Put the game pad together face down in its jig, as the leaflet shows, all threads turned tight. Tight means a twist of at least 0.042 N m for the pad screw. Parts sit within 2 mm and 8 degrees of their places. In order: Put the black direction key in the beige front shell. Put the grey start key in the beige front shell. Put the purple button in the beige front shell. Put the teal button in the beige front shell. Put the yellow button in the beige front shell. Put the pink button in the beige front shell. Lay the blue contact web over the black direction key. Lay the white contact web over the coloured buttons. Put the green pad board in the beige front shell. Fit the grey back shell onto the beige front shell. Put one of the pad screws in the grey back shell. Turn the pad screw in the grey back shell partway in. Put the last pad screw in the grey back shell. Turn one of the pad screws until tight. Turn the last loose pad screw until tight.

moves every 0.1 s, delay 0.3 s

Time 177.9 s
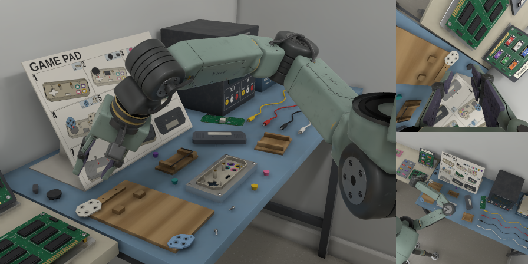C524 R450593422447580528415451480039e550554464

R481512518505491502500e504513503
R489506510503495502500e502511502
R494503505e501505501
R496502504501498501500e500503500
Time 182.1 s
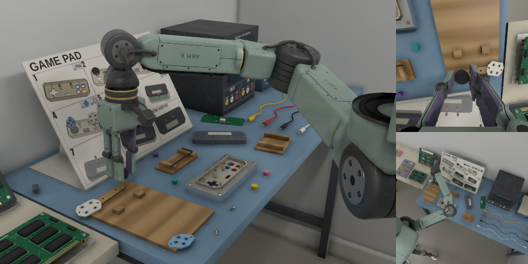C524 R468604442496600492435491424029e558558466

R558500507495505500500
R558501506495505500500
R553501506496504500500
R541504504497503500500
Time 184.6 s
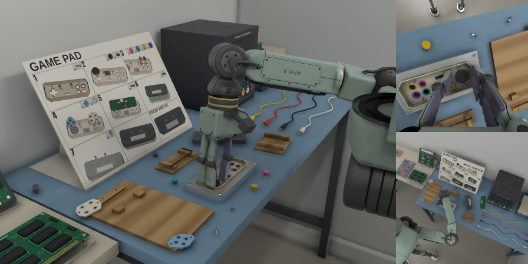C524 R511611447492598483426483434038e604570461

R500488501
R499477501500502500486
R493476500499509501500
R485482498497518501500
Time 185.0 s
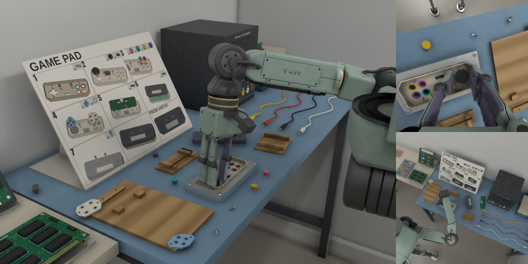C524 R511610447492598483427482435033e604570461

R478490497496527501500
R473496496495533502500
R472499496495534503500e493489501
R471500496495535503500
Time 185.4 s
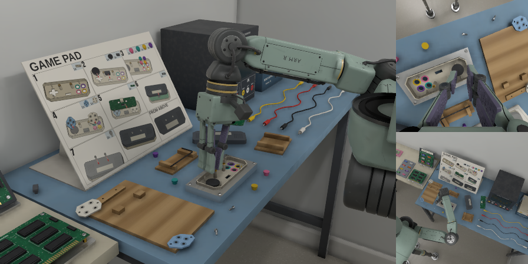C524 R507602446488598483416480449019e601564462

R471499495495535503500
R471499495495535503500
R471500495495535503500
R471500495495535503500
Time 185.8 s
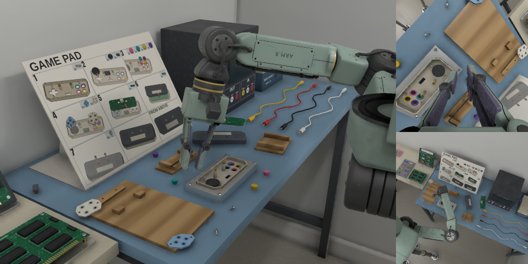C524 R495602445477596485403476496019e597559462

R471499495495535503500
R471499495494535503500
R471499494494536503500
R472499495494535503500
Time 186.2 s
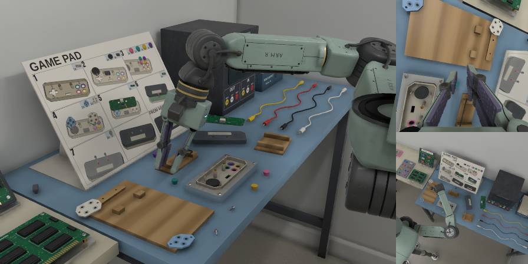C524 R483601443467594492414474544019e590552463

R471499495492534504500
R471500495490533506500
R471500495487532509500
R471500496486531510500
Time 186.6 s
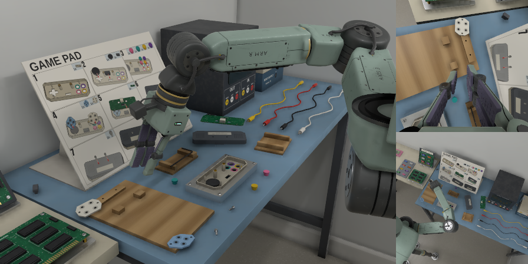C524 R471601440462593502447477582019e580544462

R472499496486530510500
R471500495485531510500e482509504
R471500495485531510500e481518507
R471500495485531510500e478515505
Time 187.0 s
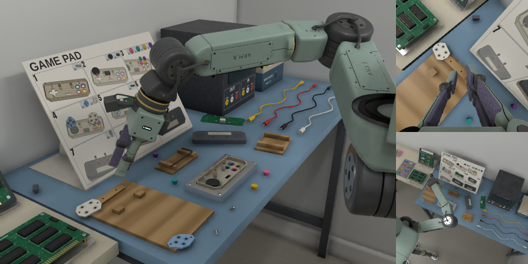C524 R459601438453588504491490599019e572542463

R471499495486531511500e478508502
R471499495486531511500
R471500495485531510500
R472500495485530510500
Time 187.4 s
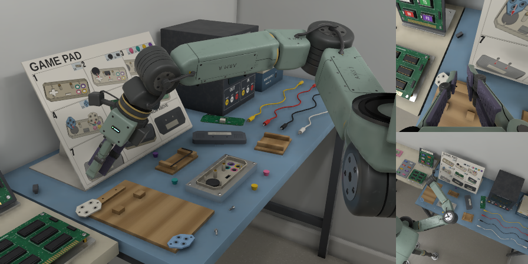C524 R446601436444583509534513593019e563548464

R472500494486530510500
R473500495487529509500
R479500496490522507500
R488500498494513505500
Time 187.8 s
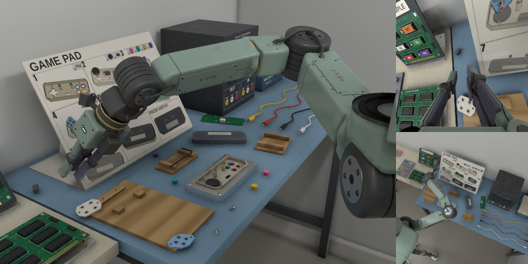C524 R434601434439577518566537565019e551551464

R496499499497506502500
R499500500
hold
hold
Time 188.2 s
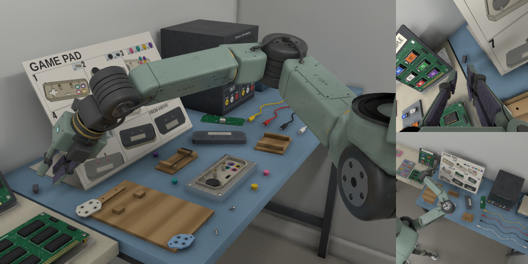C524 R427601433438574525576550541019e543553462

R488505502498500489500
R477509504495501477500
R472511508493502471500
R476512513493502470500
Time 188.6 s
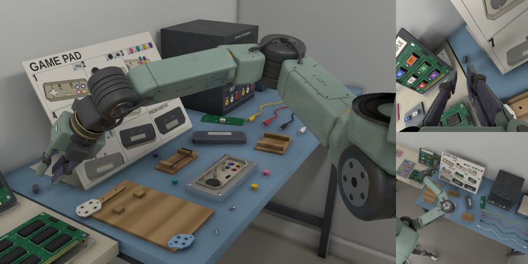C524 R427601433439575525578549539019e540553461

R482512517493502472500
R488510519494501476500
R491510520495501479500
R495510515497501487500
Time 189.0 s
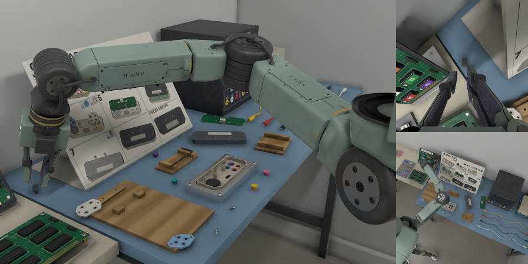C524 R416606437475595518592518534019e516552448

R498512507500501495500
R500511504
R500510502
R500506501
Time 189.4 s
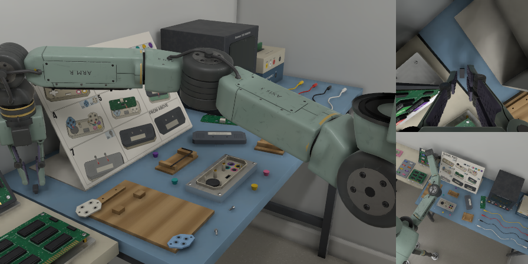C524 R413610443500599511594496533019e503556438

hold
hold
hold
R500500500500500500489
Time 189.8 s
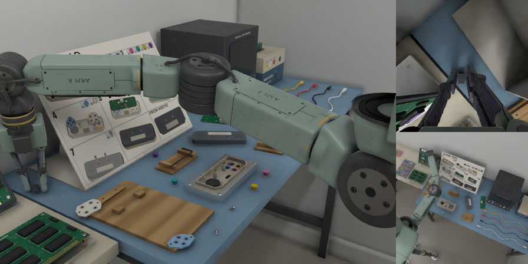C524 R413614444500599512595496532019e503558439

hold
hold
hold
hold
hold
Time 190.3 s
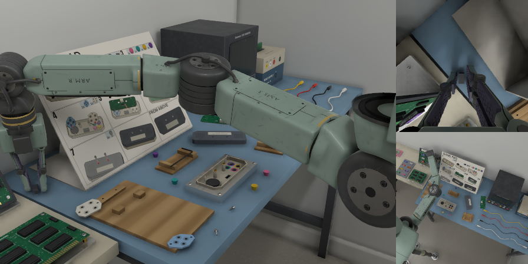C524 R413614444500599512595496532013e503558439

R500499500500500500497
R501490500500500500497
R505481500500500500497
R523482503500500501497
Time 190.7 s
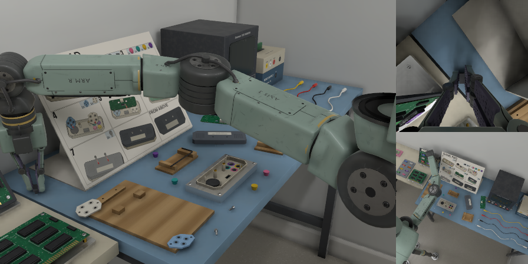C524 R413614444500599512595496532010e503557439

R542491507499500501497
R555498512499500501497
R556500512499500501497
R555500511499501501497
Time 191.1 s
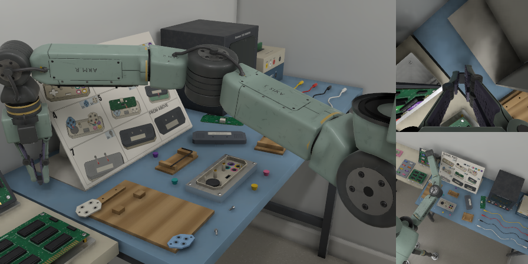C524 R422608445499599512594497533010e512553446

R555500511499501500497
R556501511499501500497
R555501511498501501497
R554500511
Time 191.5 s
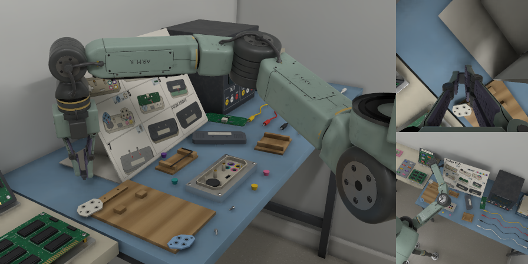C524 R444607449497599513594498533010e535550458

R552502511498501502500e555503511
R539509511e541509508
R523520514494501502497
R514523515492501502497
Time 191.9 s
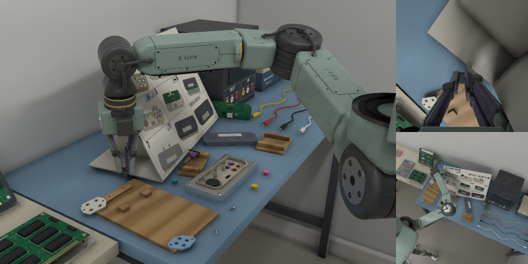C524 R465607451497599516594497533010e555547463

R511521516492501502497
R510520516
hold
hold
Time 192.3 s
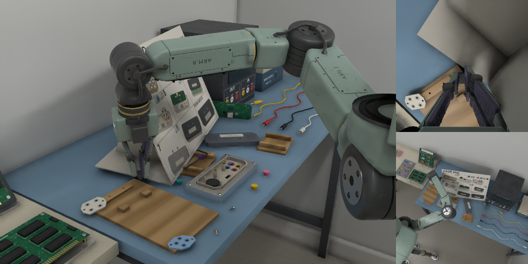C524 R469609450499598521594494533010e557547463

R509515516
R509514516488500505508
hold
hold
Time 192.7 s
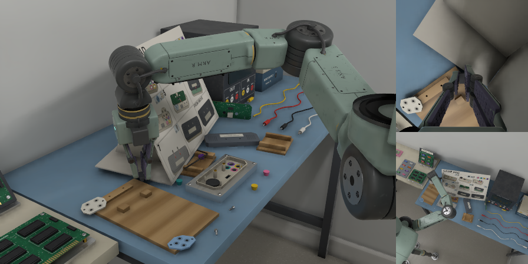C524 R469610451500598521594493532010e556547463

hold
hold
hold
hold
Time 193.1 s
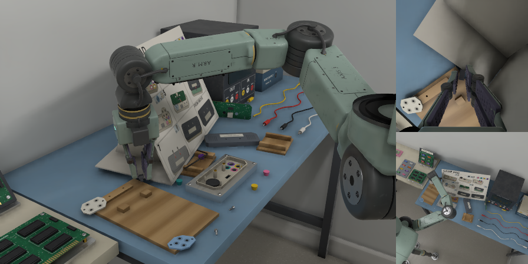C524 R469610451499598521594494533017e557547463

hold
R508512514490501504500
R507510512491500503500
R506509510492500503500
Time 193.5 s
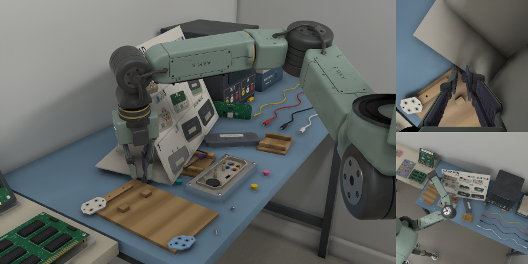C524 R469610451499598521594493533017e557547463

R505507508493500503500
R504505506494500503500
R503503505494499502500
R502502503495499502500
